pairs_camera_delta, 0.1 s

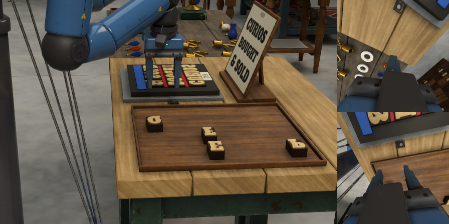R -14 -76 1452, -2 93 36, 99 -2 11, 60. L -77 -255 1906, -2 93 36, -91 13 -38, 0. Base. Camera 536, 2 -93 -36

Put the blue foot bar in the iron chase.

done
